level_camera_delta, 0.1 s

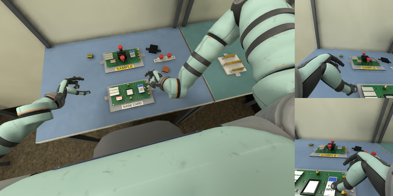R 1 536 319, -67 75 5, 8 1 100, 38, tips 13 4 104, 12 74 106, 5 37 62. L -267 479 259, 65 65 40, 53 0 -85, 42, tips 13 -2 104, 13 -77 105, 5 -36 62. Base. Head -14 63. Camera 610, 2 92 39, 100 -2 0

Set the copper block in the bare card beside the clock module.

R517494514500532500501t500500500i501500500m500500500 L500500500500500500499t500501500i500500500m500500500 B500500500
